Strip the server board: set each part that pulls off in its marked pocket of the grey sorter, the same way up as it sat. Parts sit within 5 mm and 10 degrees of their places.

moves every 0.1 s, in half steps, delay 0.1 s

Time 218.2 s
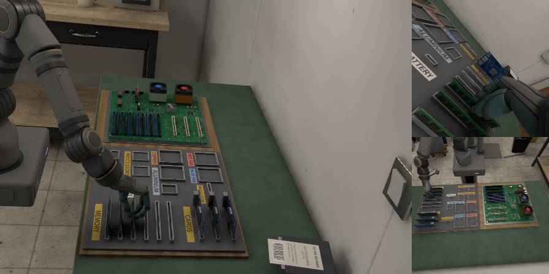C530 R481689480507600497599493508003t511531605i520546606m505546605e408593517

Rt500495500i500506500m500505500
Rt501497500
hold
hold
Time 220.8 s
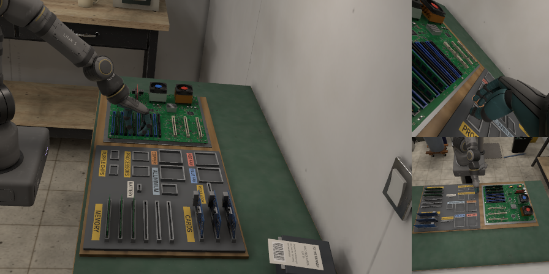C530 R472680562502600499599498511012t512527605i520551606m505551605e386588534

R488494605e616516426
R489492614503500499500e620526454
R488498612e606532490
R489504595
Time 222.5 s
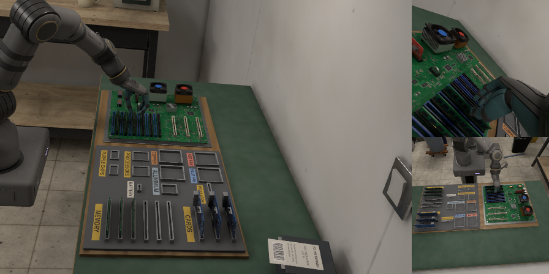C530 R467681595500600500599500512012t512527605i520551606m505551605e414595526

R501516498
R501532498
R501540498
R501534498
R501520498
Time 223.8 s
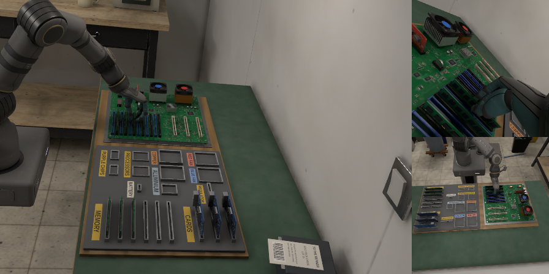C530 R467688595500600500599500512002t512532605i521546606m505547606e417597528

Rt502512495i497493497m500495497
R501496498t502519491i497489495m499492495
R501490498t502520491i497489495m499491495
R501484498i497488495
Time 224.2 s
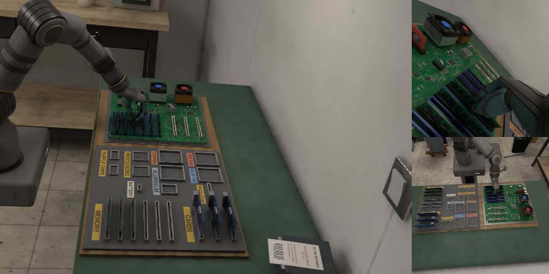C530 R467688595500600500599500512000t513534604i520545606m505546605e417597528

R501478498m500491495
R501474498
R500470500
R500460500
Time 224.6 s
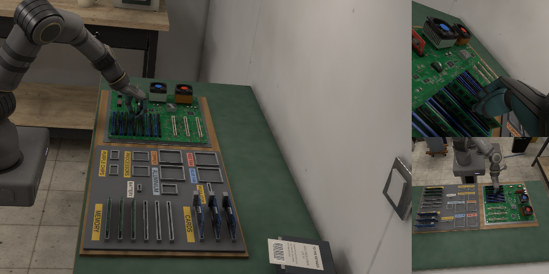C530 R467685595500600500599500512000t512534604i519545606m505545605e416596527

R501456498
R501466498
hold
hold
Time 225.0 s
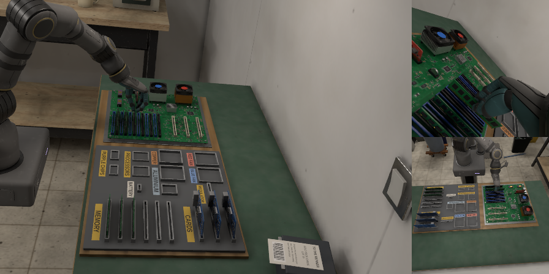C530 R467679595500600500599500512000t512534604i519545606m505545605e412594526

hold
R501498498
hold
R504496489t502515494i499491497m499494497e499498491
R508494469t502512496i499493498m499495498
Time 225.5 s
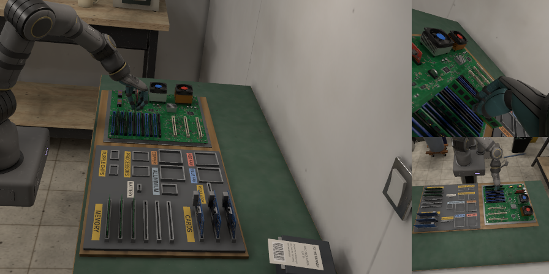C530 R467678595500600500599500512000t512534604i519545606m505545605e411594526

R512494441t501510497i499494498m500496499
R517496413t501508497i499495498m500496498
R519496401t501507497m500497498
R518498403i499496498e408478519
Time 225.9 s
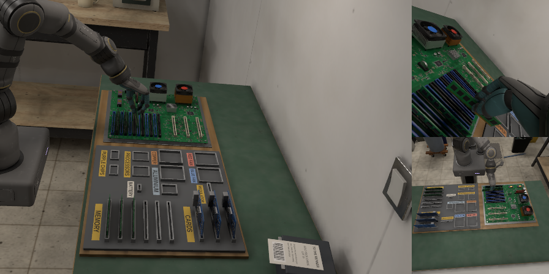C530 R469677585500600501599500512000t512534605i521544606m505546605e406591524

R515506412497500503500t501506498i499497499m500497499e404484558
R516506417497502501500i499498499e415492570
R521502406t501505498m500497499
R527496389t501505499
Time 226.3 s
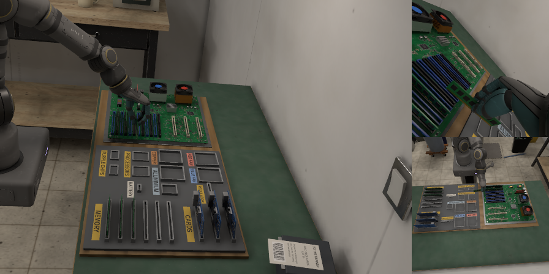C530 R471678571499600499599502512000t512533604i520545606m505546606e391588530

R529496369
R530498360501500498500
R528500358m500498499
R529502356
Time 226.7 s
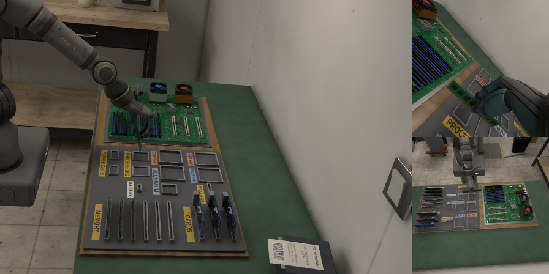C530 R475677550500600500599500512000t512533605i520545606m505546605e386588531

R527502355
R529502356
R527502355
R529504356
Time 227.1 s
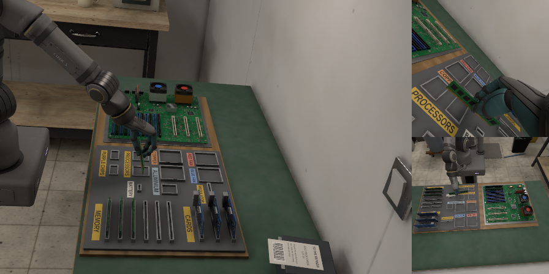C530 R480678527500600501599500512000t512533605i520545606m506546606e388588526

R528504358
R528504358
R528502358
R528502360
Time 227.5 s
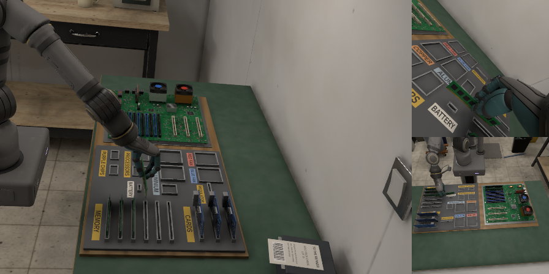C530 R484678504500600500599500512000t512533605i520545606m506546606e395589521

R525508374
R521518395
R514528429
R509532459
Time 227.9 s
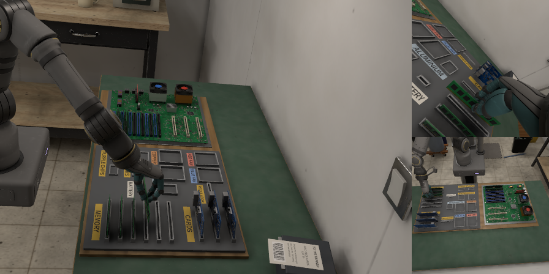C530 R487680484500600500599500512000t512533605i520545606m506546606e404592513

R504526482
hold
hold
hold
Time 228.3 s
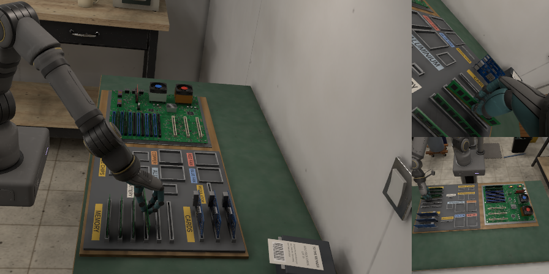C530 R488684480500600500599500512000t512533605i520545606m506546606e407594509

hold
hold
hold
R501500503
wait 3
R500502500499508496500
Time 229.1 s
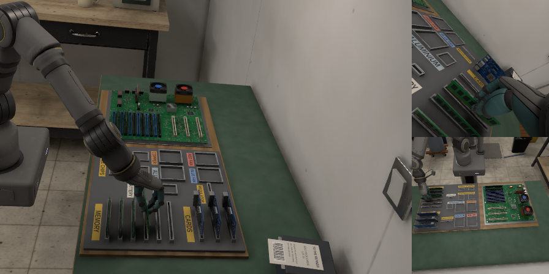C530 R488684481500600500599500512000t512533605i520545606m506546606e407594509

R500506500497514491500
R498508499497516491500t502505498m499497498
R498508499498512493500
R500508500499508497500
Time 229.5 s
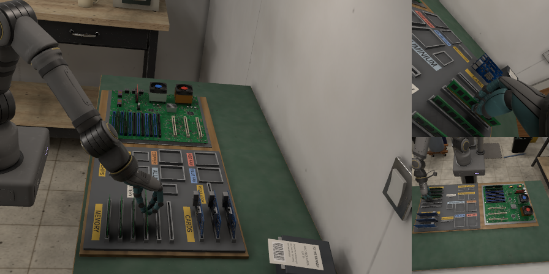C530 R488685481504600498600496505000t513533605i520545606m505546605e406594510

R500510500
R502510501
R502508501
R502508501
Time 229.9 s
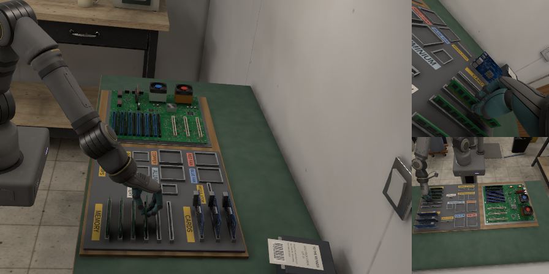C530 R488687481505600498600495503000t513533604i520545606m505546605e406594510

R500506500
hold
hold
hold
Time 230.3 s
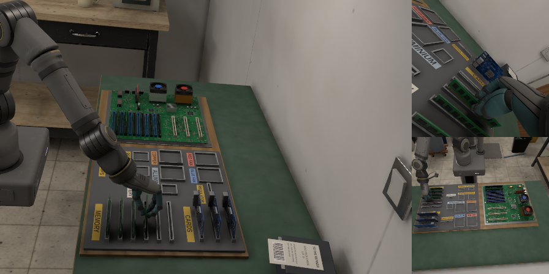C530 R488687481505600498600495502000t513533604i520545606m505546605e406594509

R502498501
R502492501500498500500
R502492501499494502500
R501494498501490503500
R501496498501490503500
